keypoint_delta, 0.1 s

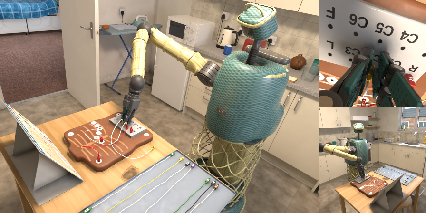R -101 764 1075, -19 96 -21, 73 0 -68, 11. Base. Camera 846, 6 51 86, 99 -12 0

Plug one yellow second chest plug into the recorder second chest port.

R500500500488501511510501490 B500500500
